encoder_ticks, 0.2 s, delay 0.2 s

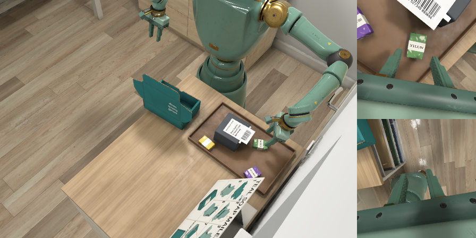R joints 114 57 -102 142 -127 100 55, 369 -203 979, 21 0 -98, 0 -100 0, 36. L joints 36 84 -37 94 123 -84 -35, 436 490 884, 14 -26 -95, -89 -46 -1, 57. Torso joints 288. Base. Camera 1219 616 2061, -43 -34 -84, -64 77 2
3346,2691,887,3666,598,3182,2675,36,2460,3008,1627,3112,3451,1095,1647,57,288,0,0,2048

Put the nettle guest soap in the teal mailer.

3346,2691,887,3666,598,3182,2675,36,2449,2995,1621,3105,3430,1112,1639,57,288,0,0,2048
